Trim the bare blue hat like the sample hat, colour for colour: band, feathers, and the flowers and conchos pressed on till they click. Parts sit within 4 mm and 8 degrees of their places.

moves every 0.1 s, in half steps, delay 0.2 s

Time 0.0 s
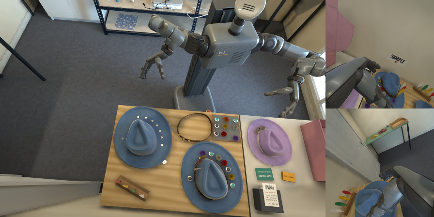C567 R492689374494548412410536526096t517487622i529606624m506607625r482607621e496701481 L640684335420551468460495592096t517513622i529394624m506393625r482393621e730705420

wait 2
Rr501490501
Rr504458495
Rr505437468
Rr504447448
Rr501475453
hold
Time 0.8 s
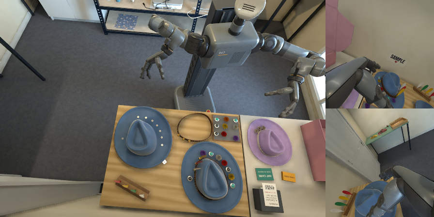C567 R492689374494548412410536526096t517487622i529606624m506607625r486565615e496701481 L640684335420551468460495591096t517513622i529394624m506393625r482393621e730705420

hold
Rr500500497
R500496500 L500496500
R500490500e500490500 L500490500e500490500
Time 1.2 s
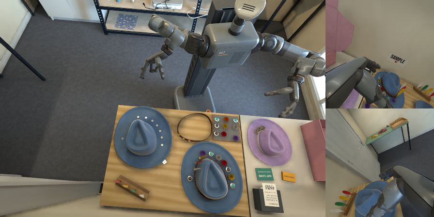C567 R492689374494548412410536526096t517487622i529606624m506607625r487540568e496701481 L640684335420551468460495591096t517513622i529394624m506393625r482393621e730705420

R500480500e500478502 L500480500e500478502
R500470500e500468502 L500468500e500468502
R500460502e500462500 L500460500e500462500
R500452500e497456497 L500452500e500456498
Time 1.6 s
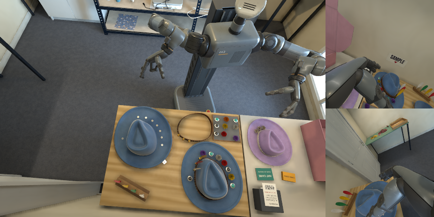C567 R492686373494548412410536526096t517487622i529606624m506607625r487540567e495699481 L640681335420551468460495592096t517513622i529394624m506393625r482393621e730702420

R500448500e495452497 L500448500e499452496
R500456500e498458498 L500456500e500460498
R500462500e500464498 L500462500e500464500
R500458500e500460498 L500458500e500460500
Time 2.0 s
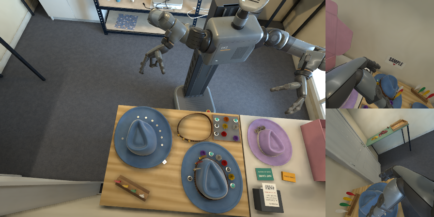C567 R492676374494548412410536526096t517487622i529606624m506607625r487540567e495689481 L640671335420551468460495592096t517513622i529394624m506393625r482393621e729693419

R500458500e500458502 L500460500e500458502
R500460500e500458502 L500460500e500458502
R502460500e500458500 L500458502e500460500
R500460500e500460500 L500460500e500460500
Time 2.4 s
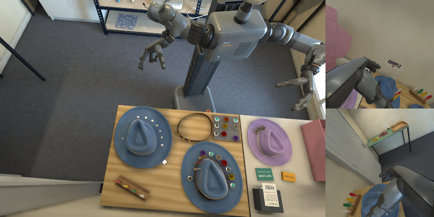C567 R492666374494548412410536526096t517487622i529606624m506607625r487540567e495678481 L640661335420551468460495592096t517513622i529394624m506393625r482393621e729681419

R500462500e500462500 L500464500e500462500
R500468500e500468500 L500468500e500468500
R500468500e500470500 L500466500e500468500
R500462500e500464500 L500462500e500464500
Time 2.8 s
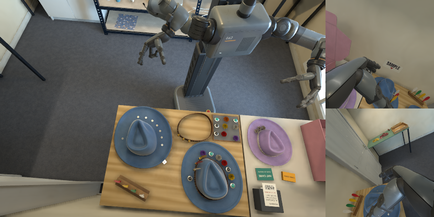C567 R492657374494548412410536526096t517487622i529606624m506607625r487540567e495670481 L640653335420551468460495592096t517513622i529394624m506393625r482393621e729673419

R500460500e500460500 L500460500e500460500
R500462500e500460500 L500462500e500462500
R500464500e500464500 L500462500e500464500
R500462500e500462500 L500462500e500462502
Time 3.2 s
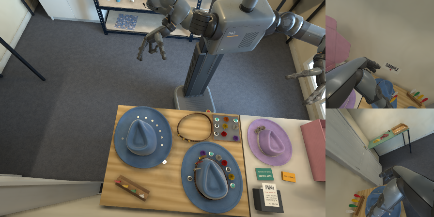C567 R492650374494548412410536526096t517487622i529606624m506607625r487540567e495664481 L640645335420551468460495592096t517513622i529394624m506393625r482393621e729667419

R500460500e500460502 L500462500e500460502
R500460500e500460502 L500462500e500460502
R500464500e502462502 L500464502e500460502
R500470500e505466505 L500468500e501464504
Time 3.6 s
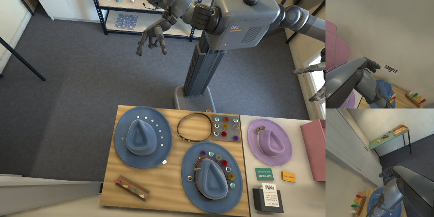C567 R492642373494548412410536526096t517487622i529606624m506607625r487540567e495655481 L640637335420551468460495592096t517513622i529394624m506393625r482393621e729658419

R500480502e505474505 L500478500e501474504
R500490500 L500490500
R500496500
hold
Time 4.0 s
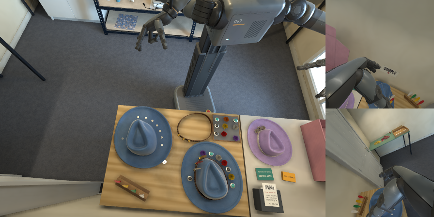C567 R492635374494548412410536526096t517487622i529606624m506607625r487540567e496648481 L640630335420551468460495592096t517513622i529394623m506393625r482393621e730651420

hold
hold
hold
B500500496
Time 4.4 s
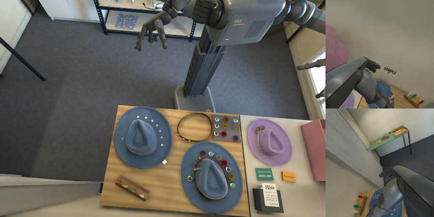C567 R492635373494548412410536526096t517487622i529606624m506607625r487540567e495647481 L640630335420551468460495591096t517513622i529394624m506393625r482393621e730651420

B500500487
B500500475
R498500500 B500500463
R497500503 L496500499 B500500452
R497500503 B500500443
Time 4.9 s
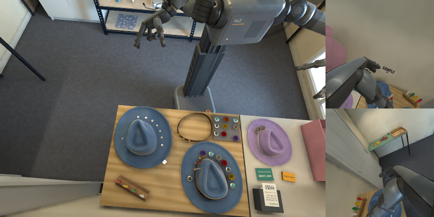C567 R489635377491548413411536529096t517487622i529606624m506607625r487540567e496647485 L636630334419551471463495593096t517513622i529394624m506393625r482393621e728651416

L496498501 B500500437
R498500502 B500500431
B500500426
B500500423
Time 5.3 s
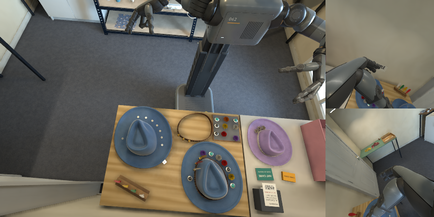C567 R476635401474548416419536546096t517487622i529606624m506607625r487540567e506648508 L612630330415551486481495598096t517513622i529394623m506393625r482393621e716651389

B500500422
B500500423
B500500426
B500500431
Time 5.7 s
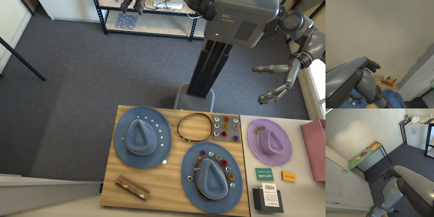C567 R467635432456548424431536563096t517487622i529606624m506607625r487540567e521648529 L582630331414551507505495600096t517513622i529394623m506393625r482393621e698651364

B500500437
B500500444
B500500454
L502500500 B500500464
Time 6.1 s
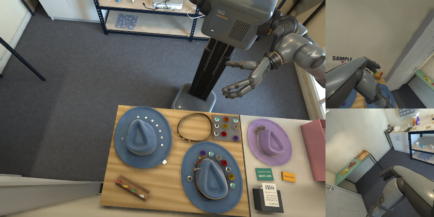C567 R465635458442548434444536575096t517487622i529606623m506607625r487540567e533648541 L560630337417551522523495597096t517513622i529394624m506393625r482393621e683651351

R502500498 B500500475
R501500496 B500500486
L503500497 B503500497
B513500501
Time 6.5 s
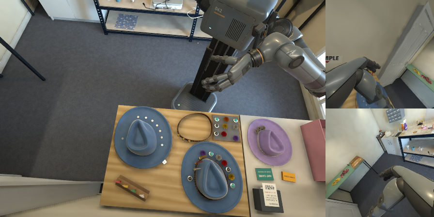C567 R466635474435548441453536581096t517487622i529606623m506607625r487540567e544648549 L546630343420551532534495594096t517513622i529394624m506393625r482393621e670651342

R499498496 B528500502
B542500501
B552500501
B556500500
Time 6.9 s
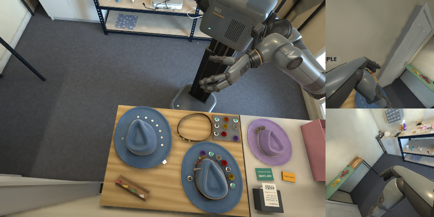C567 R463634470434547441454536581096t517487622i529606623m506607625r487540567e537647540 L543629339420551532535496594096t517513622i529394624m506393625r482393621e663651333

B555500500
B548500500
B537500500
B522500500
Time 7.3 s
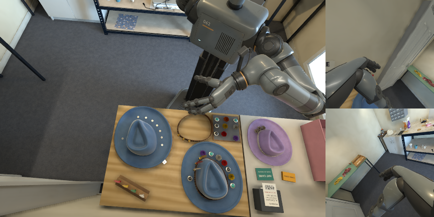C567 R446635446435548442454536581096t517487622i529606623m506607625r487540567e523647521 L526631315420551532535495594096t517513622i529394623m506393625r482393621e649651314

L509494512 B508500501
B500500509
B499500522
L505498503 B500500538
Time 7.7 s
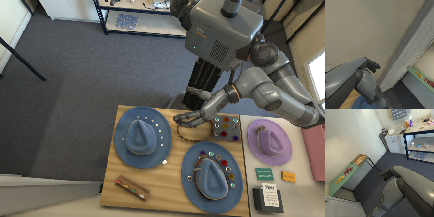C567 R442635440435548441454536581096t517487622i529606623m506607625r487540567e519647516 L522630309420551532535495594096t517513622i529394623m506393625r482393621e647651310

R498500492 B500500551
R497502486 L499504488 B500500561
B500500567
B500500571
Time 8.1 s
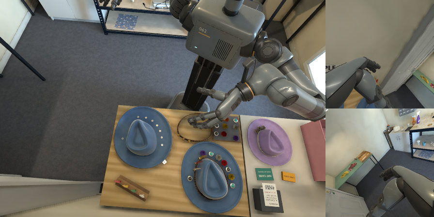C567 R442635428441548435446536576096t517487622i529606623m506607625r487540567e511647510 L534630306417551524525496597096t517513622i529394623m506393625r482393621e657651317

R503498505 B500500574
B500500574
B500500570
B500500563
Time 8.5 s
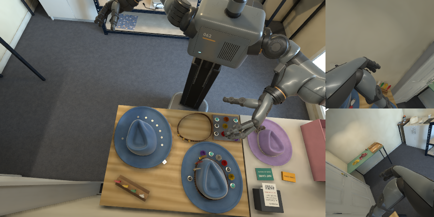C567 R445635394458548423429536561096t517487622i529606623m506607625r487540567e490647488 L564630298414551503501495600096t517513622i529394623m506393625r482393621e683651342

B500500554
B500500543
R499500504 B500500530
B500500516
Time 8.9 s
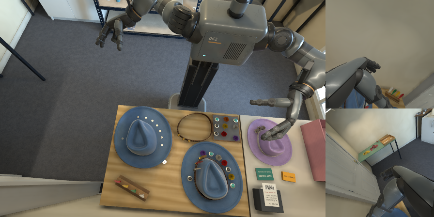C567 R452635369473548417419536547096t517487622i529606623m506607625r487540567e480647472 L588630296415551488483495598096t517513622i529394623m506393625r482393621e695651360

R497500505 L494500501
L494500499
hold
hold
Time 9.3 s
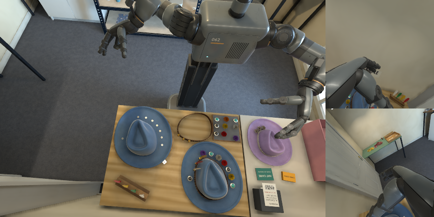C567 R455635364477548415417536543096t517487622i529606623m506607625r487540567e479647469 L593630297415551484478495598096t517513622i529394623m506393625r482393621e697651363

hold
hold
R509516486495496487500t500505501i500496501m500495500e485524487
R518534470490490472500t500510502i499490501m500489500e473548471
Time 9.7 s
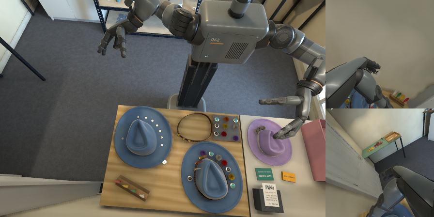C567 R454635364477548415417536543096t517487622i529606623m506607625r487540567e479647469 L592630297416551484479495598096t517513622i529394623m506393625r482393621e697651363

R527548455483488459500t500513502i499489501m500488500e467574452
R537558445480486445500t500512501i499488500m500488500e471588443
R547560441478488437500i499489500m500488500e484576452
R551556444477490431500i499489500m500488500
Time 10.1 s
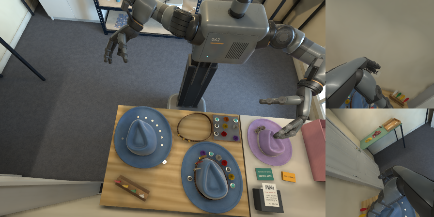C567 R459641359491544411424554535086t517495623i528596625m506598625r487540567e475657463 L592630297415551484479495598096t517513622i529394623m506393625r482393621e697651363

R551548452478496429500i499488500m500488500
R550542456482500428500t500502498i499488500m500488500
R544540460485502430500t500508499i499488500m500488500
R541540461487506429500t500510500i499488500m500488500
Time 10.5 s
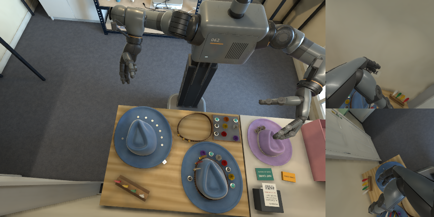C567 R472654344517524404466592517061t517503624i527581625m506581625r487540567e474674453 L592630297416551484479495598096t517513622i529394623m506393625r482393621e697651363

R535540462490510426500t500511500i499489500m500489500e523534495
R534538466495512428500t500511500i499494500m500495500e522528497
R530540469499514429500t500511500i500496500m500496500e527536492
R527542472501516428500t500511500e532542489
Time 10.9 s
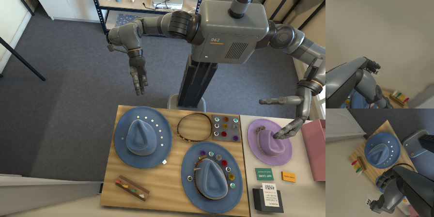C567 R481662335519505402520598509036t517514624i525566625m506567625r487540567e479683451 L592630297416551484479495598096t517513622i529394623m506393625r482393621e697651363

R525546472505516429500t500502500
R523552473509518428500t501512497i499493498m500493497r500501499
R523558475513520430500t500503500i500500499m500499500r500501500
R524564478518520433500t500505499i500499499m500498499
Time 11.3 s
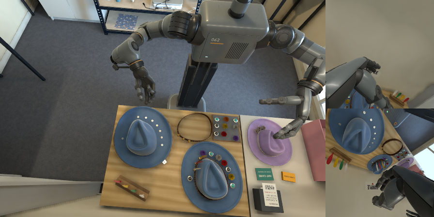C567 R487672329508499400569572505024t517524624i525564625m506564625r487540566e486692449 L592630297416551484479495598096t517513622i529394623m506393625r482393621e697651363

R527570482521520434500t501514496i500495498m500495498r500500498
R530576485523520436500t499499501i500502501m500502501r500499501
R534584488529520436500t500507499i500498500m500498500r500500499
R540590493532520438500t499493503i500505502m500505502r500500501e546516506
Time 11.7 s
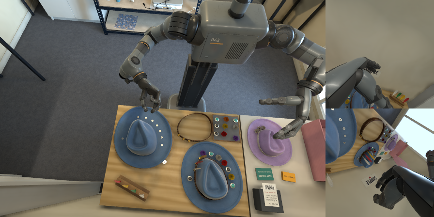C567 R492688324495513401596527499007t518535621i525559623m506559623r487541565e495698449 L592630297416551484479495598096t517513622i529394623m506393625r482393621e697651363

R545598500534520439500t500496501r500500501e551512509
R553600507539520443500e546506513
R559600516542518446500t500498500
R562598523540516450500
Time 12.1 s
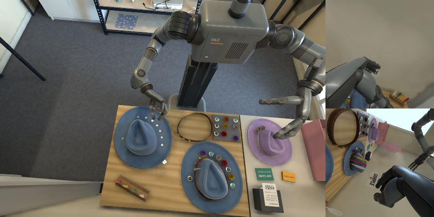C567 R499706323492537407598488486015t517532623i525563625m506563624r487540566e503700450 L592630297416551484479495598096t517513622i529394623m506393625r482393621e697651363

R564596531541516454500
R567592537542514458500
R570586542541512462500
R572584548540512467500e527490519
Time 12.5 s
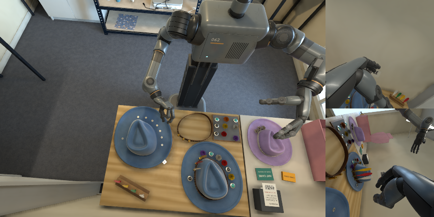C567 R515732330502569427582458462018t517530623i525564625m506564625r487540567e512699455 L592630297416551484479495598096t517513622i529394623m506393625r482393621e697651363

R571576552540510469500e503484522
R569568555539508471500e486480519
R559558553534506478500
R547546547527504484500
